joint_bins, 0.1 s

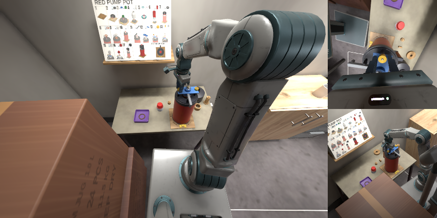R joints 6 14 18 110 -5 58 -97, 490 76 1042, -1 0 -100, 93 36 0, 30. Torso joints 510. Base. Head 2 54. Camera -3 153 1512, 58 2 -81, 4 -100 0

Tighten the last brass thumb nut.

134 128 135 129 126 127 85 70 128 128 128 128 128 128
